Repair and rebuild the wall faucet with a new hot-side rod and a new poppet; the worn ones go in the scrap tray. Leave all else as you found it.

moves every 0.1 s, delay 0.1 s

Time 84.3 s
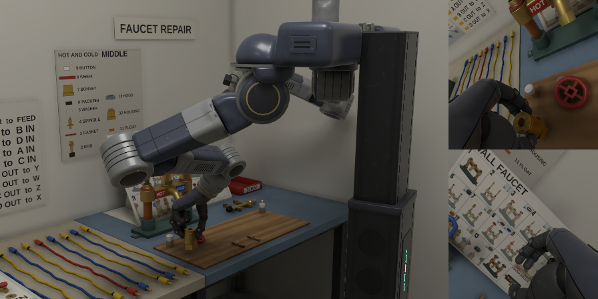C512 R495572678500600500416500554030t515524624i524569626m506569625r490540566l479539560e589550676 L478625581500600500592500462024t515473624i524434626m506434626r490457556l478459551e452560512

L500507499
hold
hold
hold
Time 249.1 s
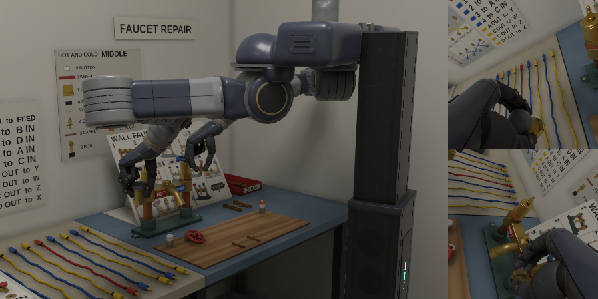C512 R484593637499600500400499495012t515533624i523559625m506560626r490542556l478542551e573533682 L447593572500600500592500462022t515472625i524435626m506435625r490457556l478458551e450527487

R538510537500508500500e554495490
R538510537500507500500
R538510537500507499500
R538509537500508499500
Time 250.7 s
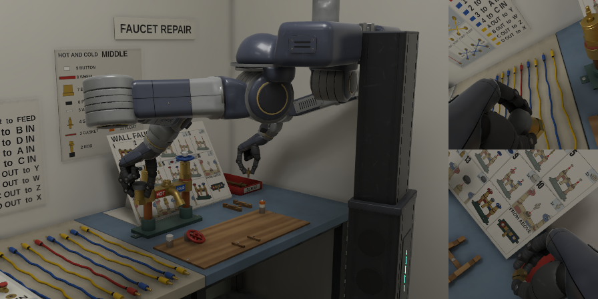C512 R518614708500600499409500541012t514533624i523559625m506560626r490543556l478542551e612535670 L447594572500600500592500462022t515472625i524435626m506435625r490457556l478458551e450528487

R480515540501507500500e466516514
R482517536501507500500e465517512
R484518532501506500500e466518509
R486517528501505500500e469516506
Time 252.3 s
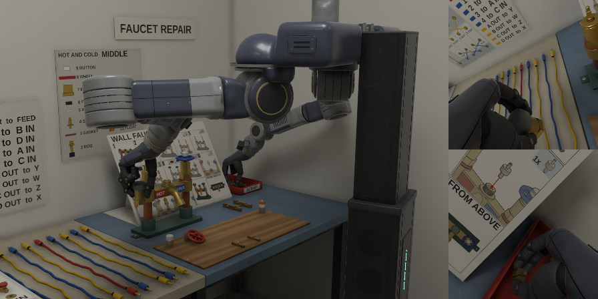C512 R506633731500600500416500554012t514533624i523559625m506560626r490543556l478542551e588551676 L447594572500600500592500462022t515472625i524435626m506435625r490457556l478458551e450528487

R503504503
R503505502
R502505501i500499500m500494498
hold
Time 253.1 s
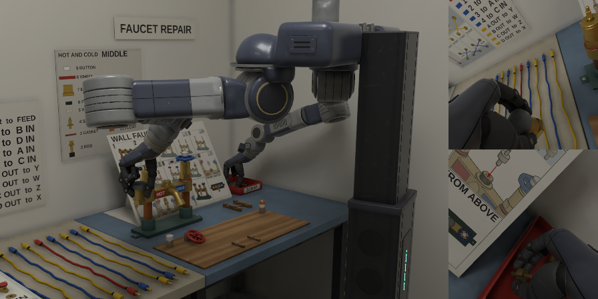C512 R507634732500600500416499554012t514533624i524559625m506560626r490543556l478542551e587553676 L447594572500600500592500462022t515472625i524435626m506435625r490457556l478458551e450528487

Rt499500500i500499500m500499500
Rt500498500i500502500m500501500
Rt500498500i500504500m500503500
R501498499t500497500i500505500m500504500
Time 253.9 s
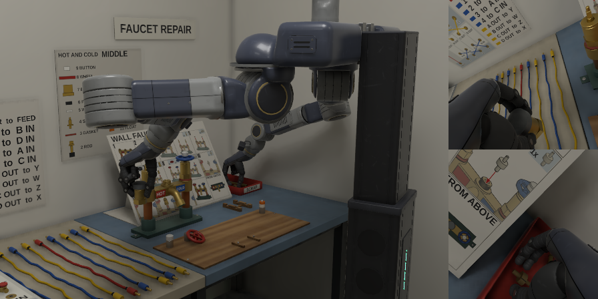C512 R507631732500600500416500554028t514525624i524568625m506569626r490541558l478541553e588552676 L447593572500600500592500462022t514472624i524435625m506435625r490457556l478458551e450527487

R503470492e511480503
R507477480500498500500r500500502l500500503e517482500
R512486464500497500500r500500502l500500502e526483495
R515491453500497500500r500500502e530481492
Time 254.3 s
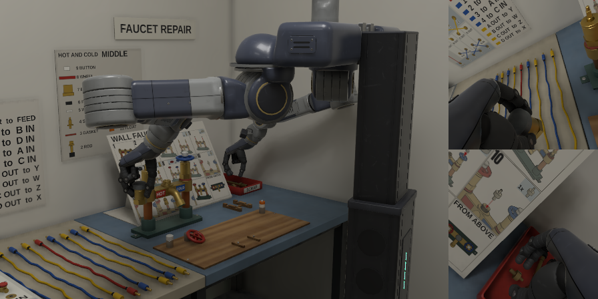C512 R510620724500600501415500552030t515525624i524569625m506569626r490540563l478540558e597541676 L447593572500600500592500462022t514472624i524435625m506435625r490457556l478458551e450527487

R517494450499496500500r500500502e527485491
R517496449499496500500r500500502l501500501e526488489
R516497449500496500500r500500502 Lt502487497m500506498
R516499449500496500500l500499501
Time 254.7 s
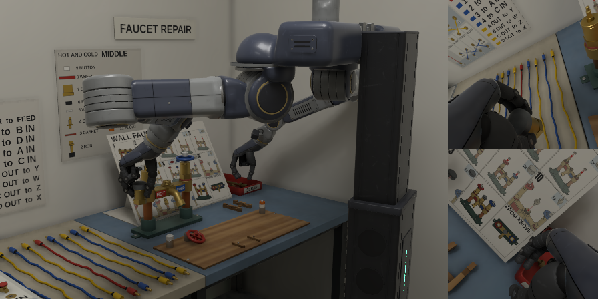C512 R517618702500600501412499547030t515524624i524569625m506569626r490540565l479540559e610535671 L447593572500600500592500462022t514472624i524435625m506435625r490457556l478458551e450527487

R517502449499496500500
R517503449499496500500
R517504450499496500500
R517505450500496499500
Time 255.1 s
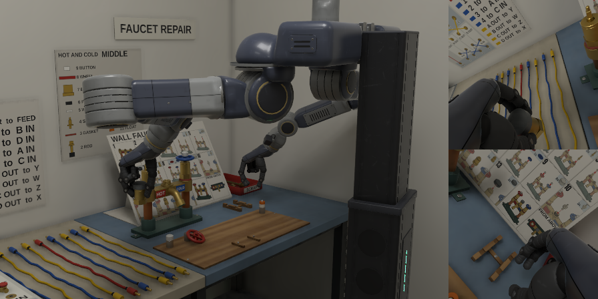C512 R524619683499600500410499543030t515524624i524569625m506569626r490540566l478539560e619538665 L447594572500600500592500462022t515472624i524435625m506435625r490457556l478458551e450527487

R516506450500496499500e520509479
R512504461e511499489
R506501481499499500500e504496497
hold
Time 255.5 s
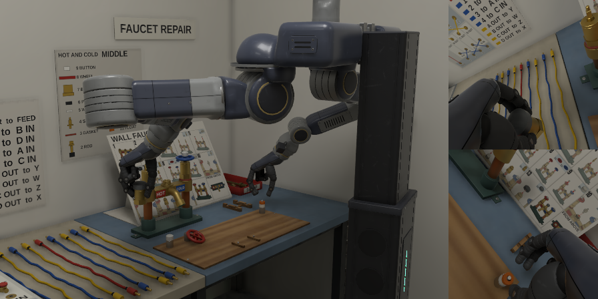C512 R530621665500600501408500539030t515524624i524569625m506569626r490540566l478539560e628543655 L447593572500600500592500462022t515472624i524435625m506435625r490457556l478458551e450528487

hold
R501500500
R501504499e498501502
R501513499e494503505
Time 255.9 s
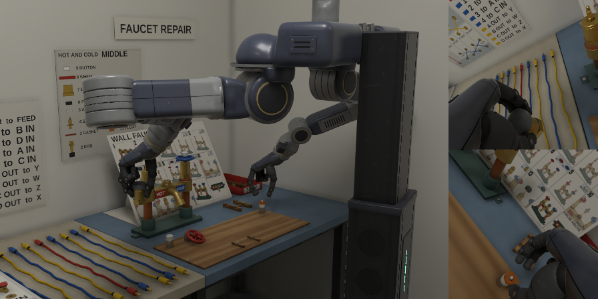C512 R530622665500600500408500539030t515524624i524569625m506569626r490540566l478539560e628542656 L447594572500600500592500462022t515472624i524435625m506435625r490457556l478458551e450528487

R500518500e494506505
R500517500
R500514499
R501510499
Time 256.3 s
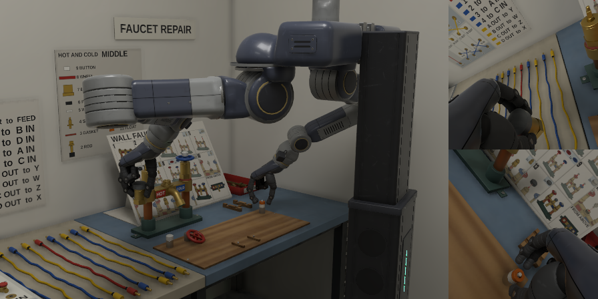C512 R529629665500600500408500539030t515524624i524569625m506569626r490540566l478539560e626546656 L447594572500600500592500462022t515472624i524435625m506435625r490457556l478458551e450527487

R501506499
hold
hold
hold
hold
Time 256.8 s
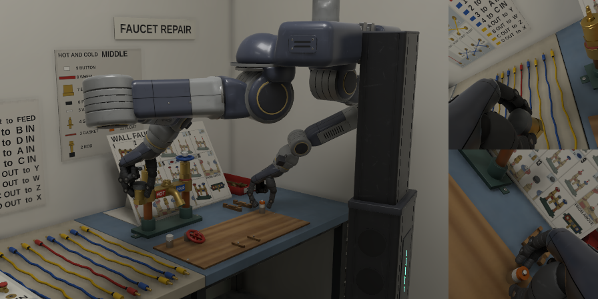C512 R530631665500600500408500539030t515524624i524569625m506569626r490540566l478539560e626547656 L447594572500600500592500462022t515472624i524435625m506435625r490457556l478458551e450527487

hold
hold
R500499499
hold
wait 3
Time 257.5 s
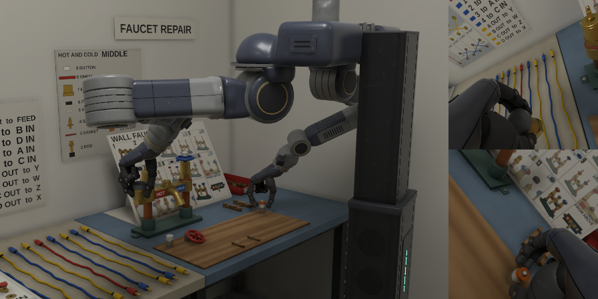C512 R529631665500600500408500539030t515524624i524569625m506569626r490540566l478539560e626548656 L447594572500600500592500462022t515472624i524435625m506435625r490457556l478458551e450527487

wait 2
R501500499500499500500t500505500i500496500m500494499
hold
Rt500505500i500496500m500494500
R501499500500502500500t500505500i500496500m500495500
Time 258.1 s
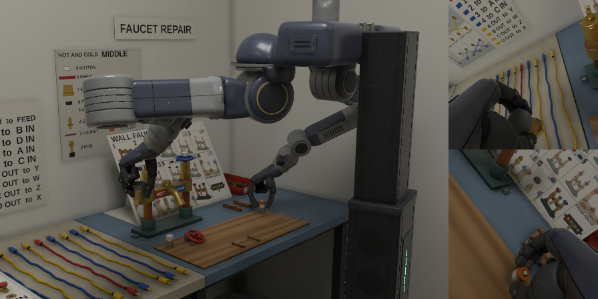C512 R529631665500600500407500538021t515529624i524566625m506564625r490540566l478539560e625547656 L447594572500600500592500462022t515472624i524435625m506435625r490457556l478458551e450527487

R501499500500501500500t500504500i500496500m500495500
R500499499501499500500t500504500i500496500m500495500
Rt500499500i500496500m500495500
R500500499500501500500i500495500m500500499
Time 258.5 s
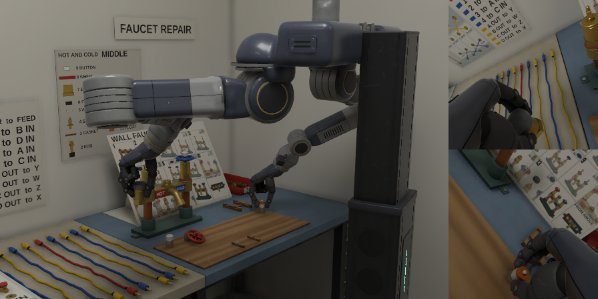C512 R529631665500600500408500538014t515531625i524562625m506560626r490540566l478539560e626547656 L447593572500600500592500462022t515472624i524435625m506435625r490457556l478458551e450527487

Ri500495500m500501499
R501499499500499500500t500503499i500499500m500499499
Rt501508498i499499499m500496499l501500499
Rt501509498i499498499m500495499r500500497l501500497
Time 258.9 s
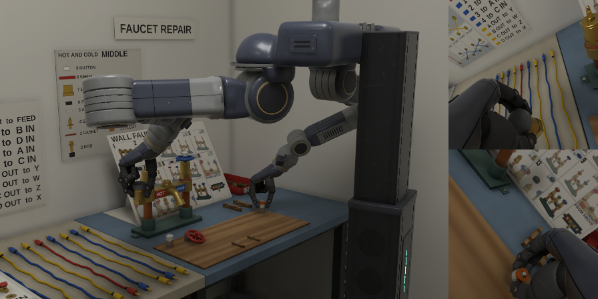C512 R529631665500600500408500539014t515529625i524558626m506559625r490540566l478539560e626548656 L447594572500600500592500462022t515472624i524435625m506435625r490457556l478458551e450527487

R501497499t501507499m500497500
R501495499m500497499r500500497l501500497
R501495499i499496498m500496498r500500497
Rt500507498l500501498
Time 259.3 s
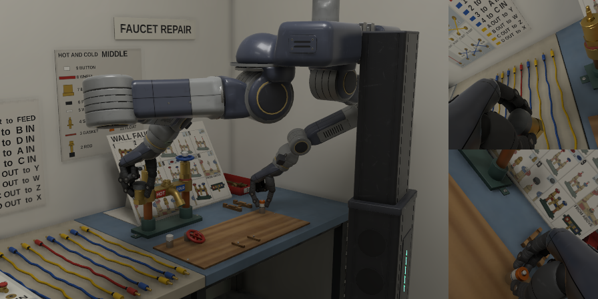C512 R529629665500600500408500538012t515531625i524559626m506558625r490540563l479539556e626546656 L447594572500600500592500462022t515472624i524435625m506435625r490457556l478458551e450527487

Ri500497499r500501498
hold
Rr500501498l500501499 Li499508497m500505499
hold
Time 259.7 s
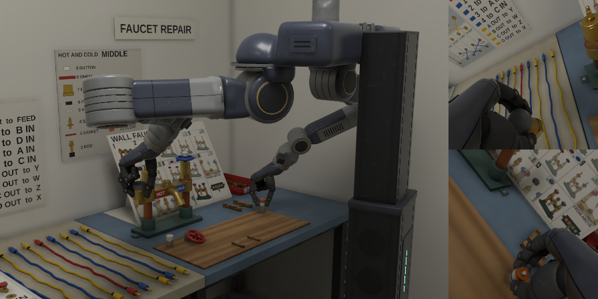C512 R529629665500600500408500538012t515531625i524559625m507558625r490541560l479540555e626546656 L447594572500600500592500462022t515472624i524435625m506435625r490457556l478458551e450527487

hold
hold
R498486497
R494472494500499500500
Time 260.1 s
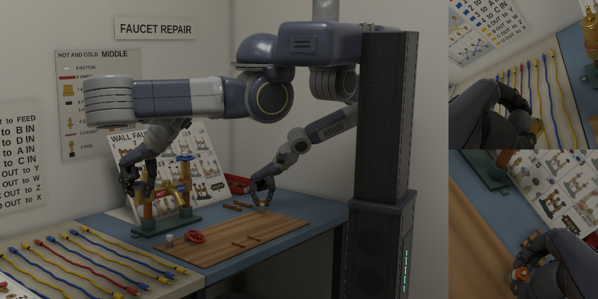C512 R529629665500600500408500538012t515531625i524559625m507558625r490541559l479541554e626546656 L447594572500600500592500462022t515472624i524435625m506435626r490457556l478458551e450527487

R485466485500496500500
R475467477500492500500
R470468473500490500500
R469468472500490500500e469492527
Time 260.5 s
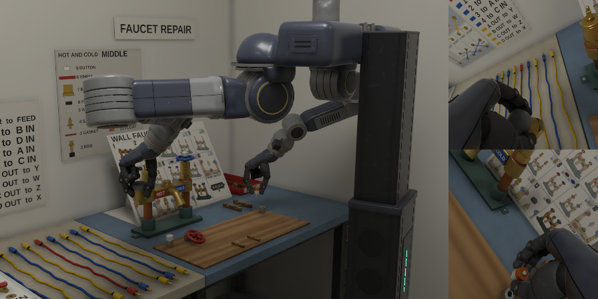C512 R521614658500600500405500530012t515531625i524559625m507558625r490541559l479541554e619539664 L447593572500600500592500462022t515472624i524435625m506435626r490457556l478458551e450527487

R468468472500491500500e464492528
R467469472500491501500e457490527
R465473472500490501500e452492525
R463477473500490500500
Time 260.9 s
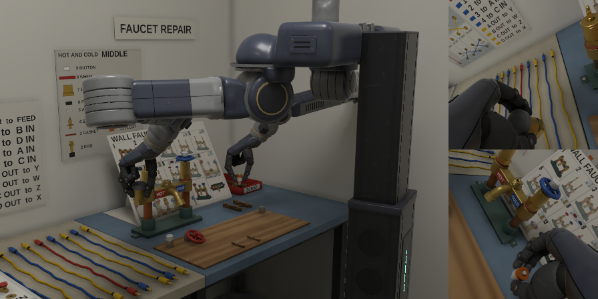C512 R509602648500600500402500518012t515531625i524559625m507558625r490541559l479541554e606536673 L447594572500600500592500462022t515472624i524435625m506435626r490457556l478458551e450528487

R460480475500491500500
R457483476500491500500
R456486477500490501500e442493508
R455487480500490501500
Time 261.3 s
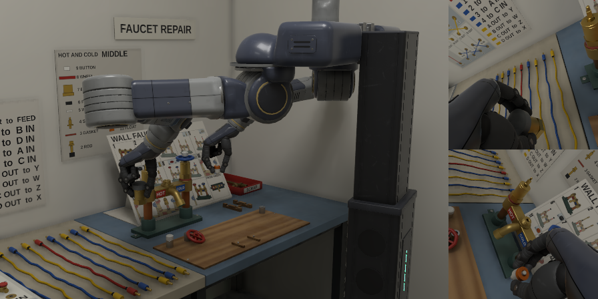C512 R489593635500600500400500502012t515531625i524559625m507558625r490541559l479541554e575533682 L447594572500600500592500462022t515472624i524435625m506435626r490457556l478458551e450528487

R455489488500490501500i499496499r500501499l500500499
R455493497500490500500
R454497508500491500500t501508498m499495498
R456500516500491501500t501509498r499501499e471501494
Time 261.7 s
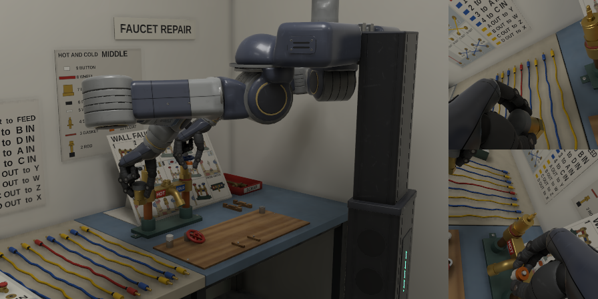C512 R468589631501600500401501487012t515531625i524559625m507558625r490542558l478541553e556532680 L447594572500600500592500462022t515472624i524435625m506435626r490457556l478458551e450528487

R469508515500494501500r499501498l500501499e481506495
R483513509500497501500i499496498e490508497
R495510503l500501499
hold
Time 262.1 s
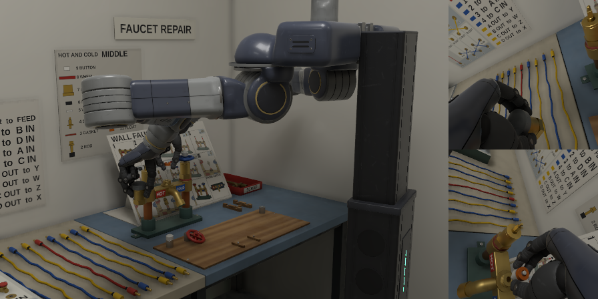C512 R456593636501600500402501479011t515531625i524559625m506557625r490543557l478542552e551534679 L447594572500600500592500462022t515472624i524435625m506435626r490457556l478458551e450528487

R502500500500500501500
hold
hold
R501504500
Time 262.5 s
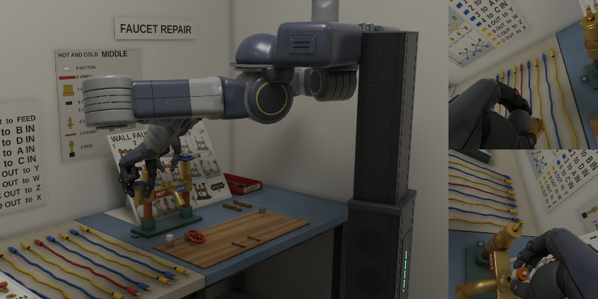C512 R456594636500600500402500479011t515531625i524559625m506557625r490543556l478542551e551534679 L447593572500600500592500462022t515472624i524435625m506435626r490457556l478458551e450527487

R501508500
R501508500
R501506500 Lm500506497
R501504500
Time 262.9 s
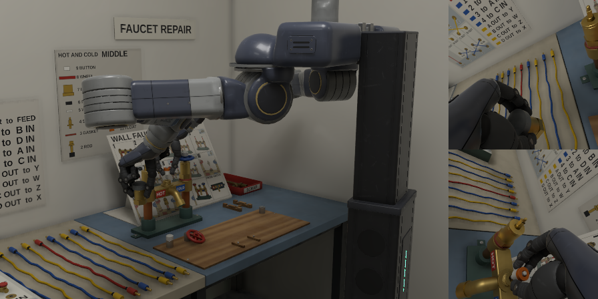C512 R456596637500600500402500479011t515531625i524559625m506557625r490543556l478542551e551536679 L447594572500600500592500462022t515472624i524435625m506435626r490457556l478458551e450527487

R501503500
R501503500
R501503499
hold
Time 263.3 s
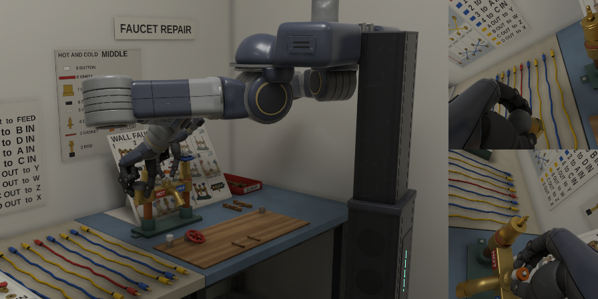C512 R456598637500600500402500479011t515531625i524559625m506557625r490543556l478542551e551537678 L447594572500600500592500462022t515472625i524435625m506435625r490457556l478458551e450527487

hold
hold
R501502500
R501504500
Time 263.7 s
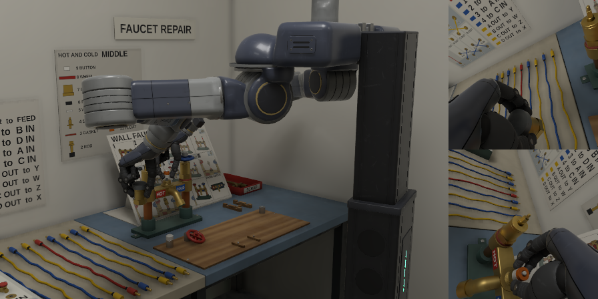C512 R456599637500600500402500479011t515531625i524559625m506557625r490543556l478542551e551537678 L447594572500600500592500462022t515473625i524436625m506435625r490457556l478458551e450527487

R501504499
R501502499
R501501500
hold
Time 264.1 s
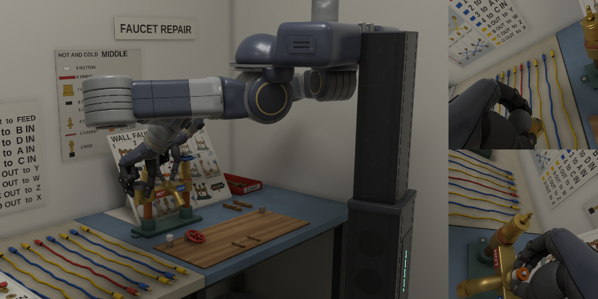C512 R456600637500600500402500479011t515531625i524559625m506557625r490543556l478542551e551538678 L447594572500600500592500462022t515473625i524436625m506435625r490457556l478458551e450527487

hold
R501501500500499500500t500505499i500498500m500498499
Rt500501500i500500501m500499500
Rt500499500i500502500m500502500
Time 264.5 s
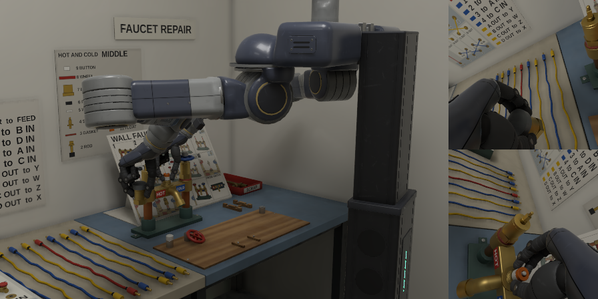C512 R456600637499600500403499478012t515530625i524559626m506557624r490543556l478542551e551538678 L447594572500600500592500462022t515473625i524436625m506435625r490457556l478458551e450527487

R502500500500501500500t500498499i500503499m500503500
R502498500t500497499i500504499m500505500
R501495499t500493499i500508500m500511501r500499502l500500501
R501485499t500495500m500510501r500498504l501497503
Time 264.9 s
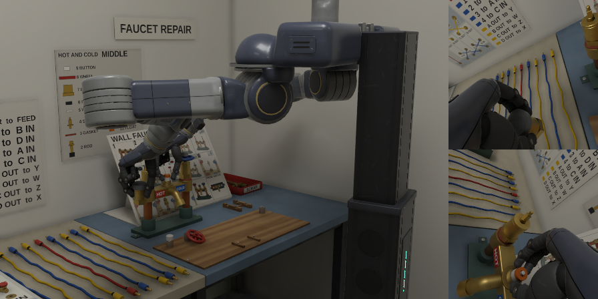C512 R456600637500600500402500479019t515528624i524563625m506561624r490543556l478542552e551538678 L447594572500600500592500462022t515473625i524436625m506435625r490457556l478458551e450528487

R501477499r500499503l500498503e498486501
R503475499i500502500r501497504l501498505
R507476498500501500500t500501500r501498504
R521479495500506500500m501500500l501500504
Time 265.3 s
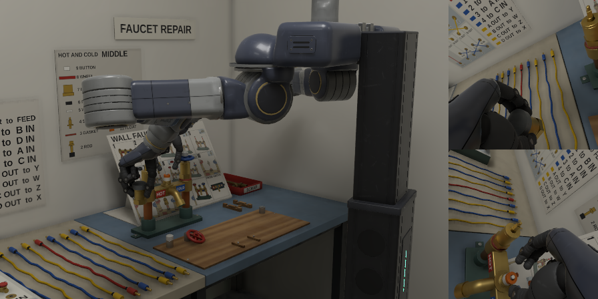C512 R457591637499600500402499479030t515523624i524569625m506569625r490540561l478539556e552534679 L447594572500600500592500462022t515473625i524436625m506435625r490457556l478458551e450527487

R535482492500510500500r500500502e523483506 L503499503
R542486493500512500500r500500502l500500502 L511497519500495500500
R542488498500513499500 L520494536500490500500e483508559
R536489509499514499500r499501501 L525494546500489500500e486507574
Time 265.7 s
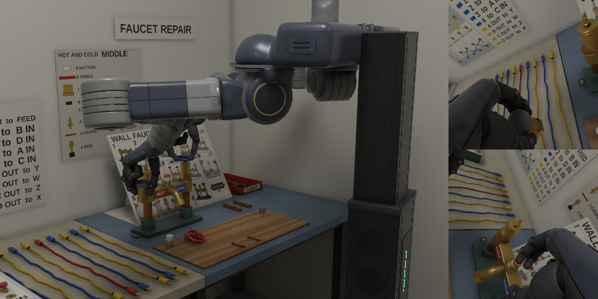C512 R471584634499600500400499494030t515524624i524569625m507569625r491539565l479539559e561527681 L450593577500600501594500466022t515472625i524436625m506435625r490457556l478458551e448529492

R530490521499514500500r499501501 L525494548499488500500e493507575
R524490532500513500500 L525494546499488500500e502509573
R520489538500512499500 L525494544500488501500e509505569
R518490541500513499500 L524494544500489501500e515503565
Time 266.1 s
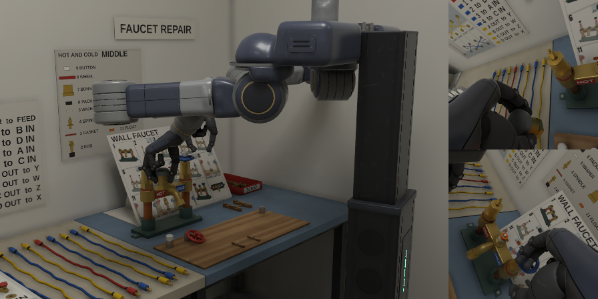C512 R483579645499600500401499514030t515524624i524569625m507569625r490540566l478539560e576524682 L460591598500600500599500484022t515473625i524436625m506435625r490457556l478458551e445532524

R517490543500513500500 L522493544501489500500e519495559
R517490544500513500500 L515495543501488500500e521490551
R517490544501513499500 L505495542500488500500e523492545
R516490544501513500500 L491497540500489500500e521498535
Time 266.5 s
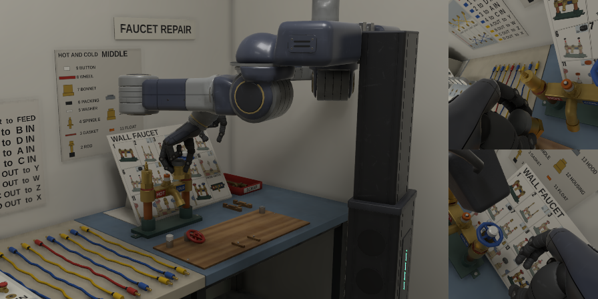C512 R491575667500600500407500536030t515524624i524569625m507569625r490540566l478539560e592521679 L467588620500600499600500504022t515473625i524436625m506435625r490457556l478458551e455530554

R515490540500512500500 L480498538501489500500e519499528
R509493524500508500500 L474501534501489500500
L475502528501490501500t502486497m500505499
L484502516501494501500
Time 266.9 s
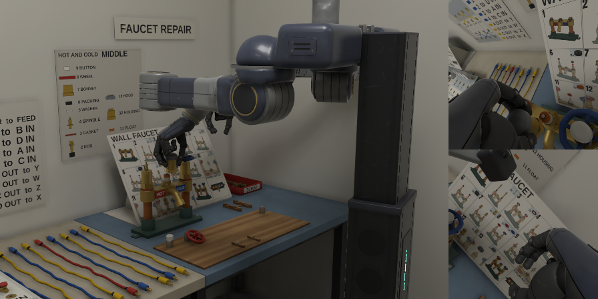C512 R495572679499600499412500547030t515524624i524569625m507569625r490540566l478539560e597520677 L459589634500600499598500519022t515473625i524436625m506435625r490457556l478458551e461530564

hold
R501499497
hold
hold
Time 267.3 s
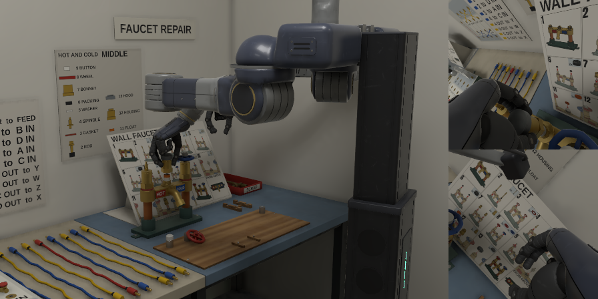C512 R495572678500600500412500547030t515524624i524569625m507569625r490540566l478539560e597520677 L456589637500600500598500522022t515472625i524435625m506435625r490457556l478458551e464531567

hold
L500499498
L500499497
hold
hold
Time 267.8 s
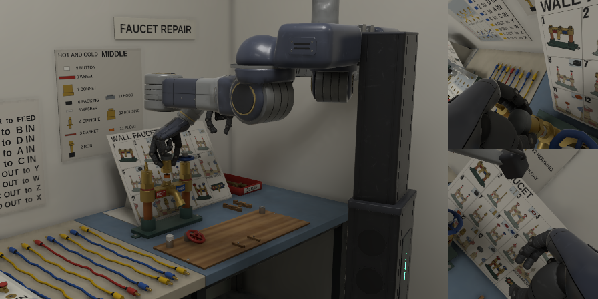C512 R495572679500600500412500547030t515524624i524569625m507569625r490540566l478539560e597520677 L456589637500600500598500522022t515472625i524435625m506435625r490457556l478458551e464531567

hold
L501500498
L501501498
L501506498
L501510498
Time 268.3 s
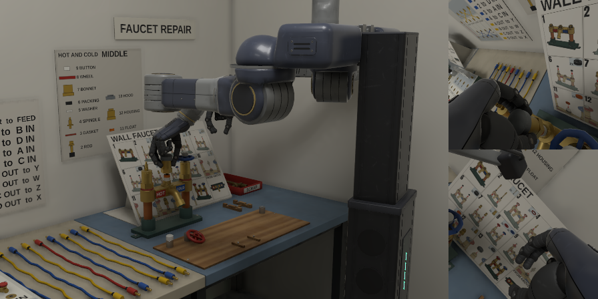C512 R495572679500600500412500547030t515524624i524569625m507569625r490540566l478539560e597520677 L456590637500600500598500522022t515472625i524435625m506435625r490457556l478458551e464531567

L501512498
L501511498
L500509498
L500507499
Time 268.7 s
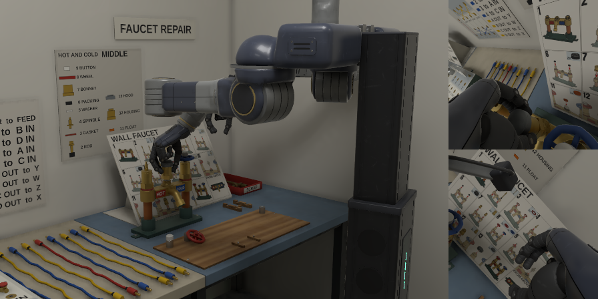C512 R495572679500600500412500547030t515524624i524569625m507569625r490540566l478539560e597520677 L456595636500600500598500522022t515472625i524435625m506435625r490457556l478458551e464534567

L500505498e502501502
L501503498e501499500
L500501498e501500501
Le501502501
